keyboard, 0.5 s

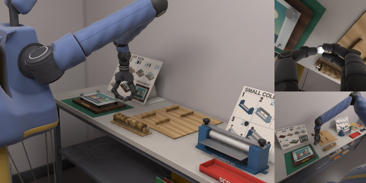R -68 678 2096, 0 100 0, 95 0 -33, 12, tips 0 -20 159, 15 14 160, -15 16 160. Camera 766, 0 29 96, 100 -1 0

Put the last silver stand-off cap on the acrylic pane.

> a117 r5 w29 q46 x12
